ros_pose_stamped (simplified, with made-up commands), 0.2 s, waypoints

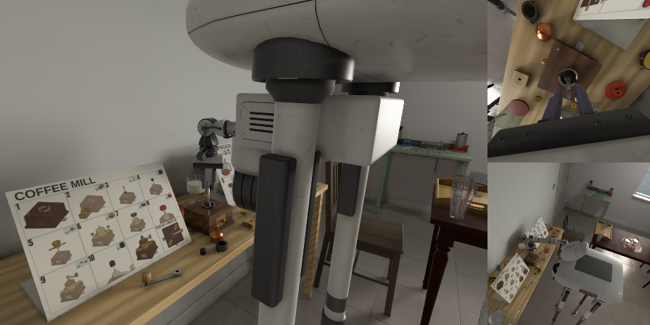R 658 -260 160, 0 1 -100, 77 64 1, 26. Base. Camera -17 412 490, 59 -77 -24, -79 -61 3
pose: {position: {x: 0.6583, y: -0.2596, z: 0.1597}, orientation: {x: 0.423, y: 0.906, z: 0.006, w: 0.000}}
gripper: {position: 0.0259}
base: {forward: 0.0000, left: 0.0000, turn_left: 0.000}

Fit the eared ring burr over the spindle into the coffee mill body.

pose: {position: {x: 0.6551, y: -0.2570, z: 0.1911}, orientation: {x: 0.419, y: 0.908, z: 0.006, w: -0.003}}
base: {forward: -0.0001, left: 0.0000, turn_left: 0.000}
